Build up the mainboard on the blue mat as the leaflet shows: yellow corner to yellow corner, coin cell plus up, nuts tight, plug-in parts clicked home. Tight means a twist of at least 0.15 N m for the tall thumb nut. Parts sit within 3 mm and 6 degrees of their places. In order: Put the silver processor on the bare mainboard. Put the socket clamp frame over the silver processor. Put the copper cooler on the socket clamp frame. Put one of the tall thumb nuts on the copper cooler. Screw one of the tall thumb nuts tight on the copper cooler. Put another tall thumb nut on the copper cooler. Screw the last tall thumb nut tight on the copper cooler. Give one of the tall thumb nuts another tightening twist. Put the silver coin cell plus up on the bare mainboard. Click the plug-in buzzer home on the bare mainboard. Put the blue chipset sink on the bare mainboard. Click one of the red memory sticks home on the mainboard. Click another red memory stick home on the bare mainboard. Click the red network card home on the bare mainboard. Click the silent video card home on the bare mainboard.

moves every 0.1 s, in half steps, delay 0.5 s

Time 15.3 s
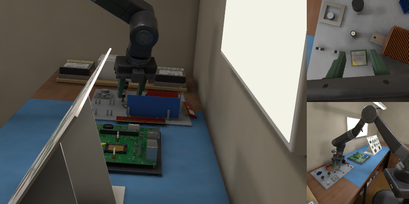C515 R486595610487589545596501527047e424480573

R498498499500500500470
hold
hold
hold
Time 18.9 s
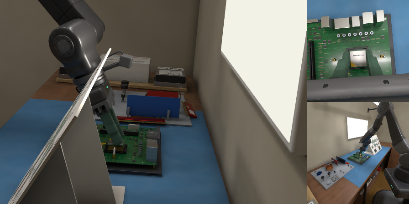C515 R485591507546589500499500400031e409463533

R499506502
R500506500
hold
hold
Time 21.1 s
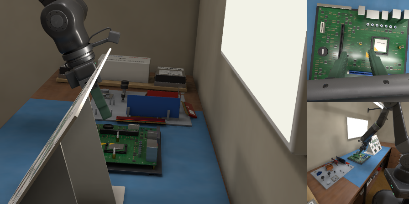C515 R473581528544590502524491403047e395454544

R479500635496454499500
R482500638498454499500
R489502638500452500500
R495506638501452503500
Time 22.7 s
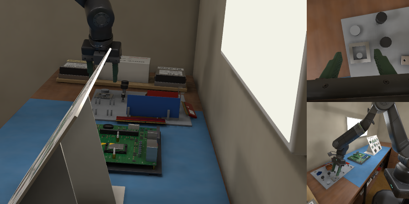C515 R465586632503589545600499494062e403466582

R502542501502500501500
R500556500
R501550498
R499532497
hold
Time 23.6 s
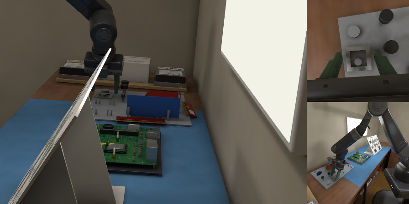C515 R466597633502588547600500494062e410472585

hold
hold
hold
hold
hold
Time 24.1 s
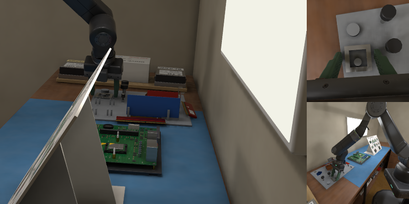C515 R466598633502588547600500494062e410472585

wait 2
R499470497
R501440492500502500500
R503430467497512501500
R507440437492522504500
R515458401490532505500
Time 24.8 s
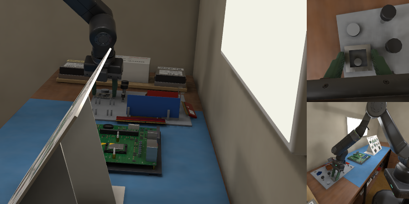C515 R466598633502588547600500494052e410472585

R519478377490542505500
R519490365490546505500
R519492363490548503500
R520494361491548501500
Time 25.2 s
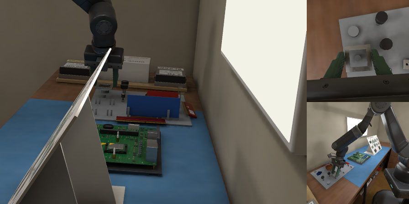C515 R467587628505589545599501488052e403465578

R520496361491550501500
R520498361494550500500
R519500363494550498500
R520500361495550496500
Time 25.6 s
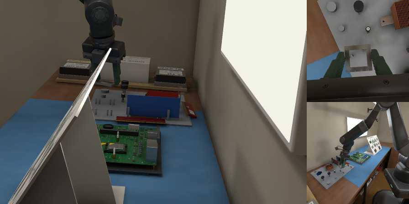C515 R471582601514592536591503458052e399459567

R520500361498548495500
R520502361498548493500
R518504362501550492500
R518506362501550490500
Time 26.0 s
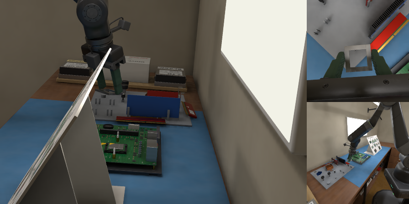C515 R475581571525594525569501428052e399456556

R519508363502548488500
R519512377504542489500
R515518400503534491500
R509532436500522494500
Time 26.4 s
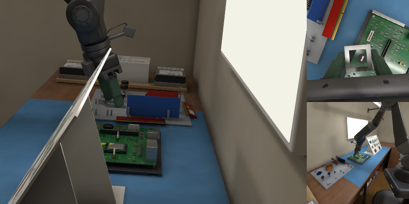C515 R480581542535593513539498408052e400457546

R502542469499512496500
R499530491
R498512499
hold
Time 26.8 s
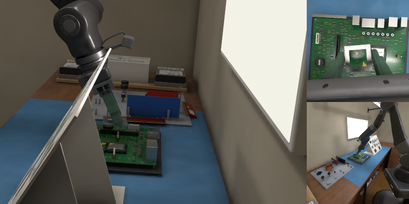C515 R484584514545589503507500400052e404460535

hold
R499502502
R499506502
R497510501
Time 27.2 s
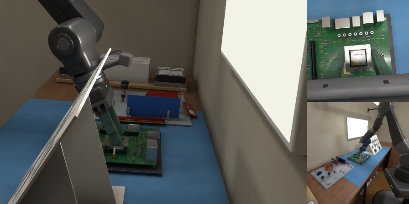C515 R485591507547588499499500400052e409463533

R498510499
R498508499
R499508502
hold
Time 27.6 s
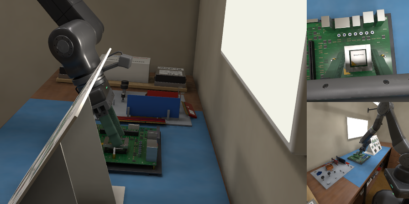C515 R485592508547588499499500400052e410463533

R497502501
hold
hold
R497508501
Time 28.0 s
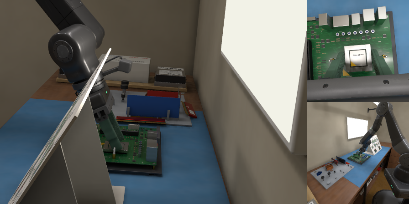C515 R485594508547588499499500400052e411464533

R497512501
R497518501
R497522501
R497522501
hold
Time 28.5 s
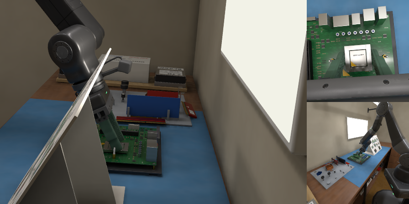C515 R485594508547588499499500400052e411465533

hold
R497506501
R497498501
R497496501
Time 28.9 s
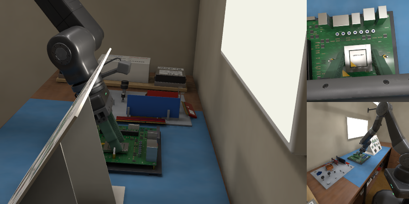C515 R485595508548588499499500400052e412465532

hold
hold
R498494499500500500510
R498494499500500500505
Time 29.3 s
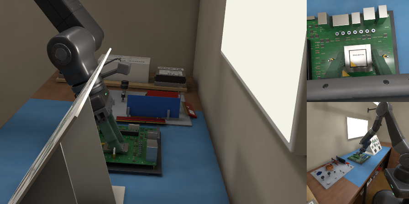C515 R485595508547588499499500400052e412465533

hold
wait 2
R497500501
R497486501
R497460503
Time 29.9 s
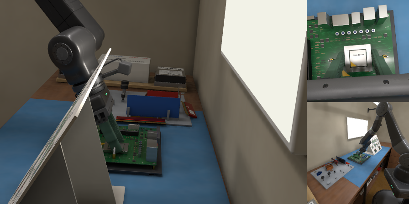C515 R485595508547588499499500400052e412465533

R495440515500496500500
R490432535497490501500
R482442564493482502500
R476464595489472502500
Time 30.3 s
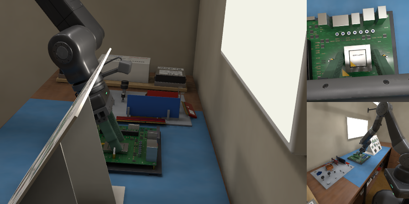C515 R485593508547588499499500400057e411464533

R475482616487466502513
R481488623489462502500
R489490625489460501500
R497494626490458499500
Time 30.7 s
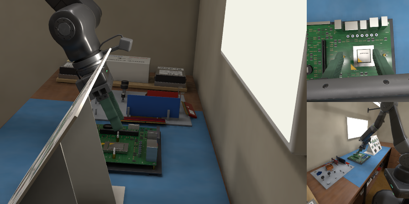C515 R483580515546589501506497400057e400457538

R507496627492458497500
R516496626492458497500
R522498626492458497500
R527500625493458496500
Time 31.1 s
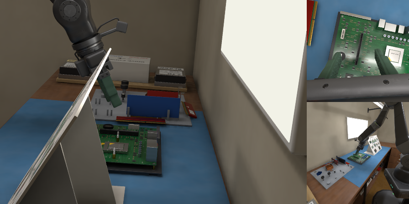C515 R479577541544590505533488406070e394454549

R532502623494458498500
R539506621497456503500
R547510617499456510500
R552514613499456515500
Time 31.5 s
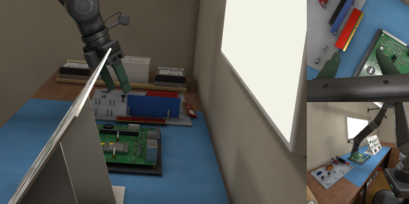C515 R482576569543589512560481422070e395455559

R557518604502456520500
R559520594505458523500
R550516576507466522500
R538510557507474515500
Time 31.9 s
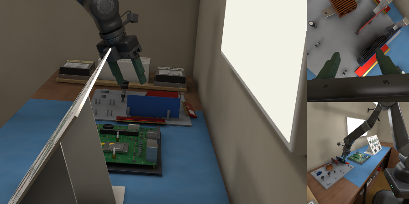C515 R491578595535591521582481446070e403462570

R523504533506484508500
R509502511
hold
hold
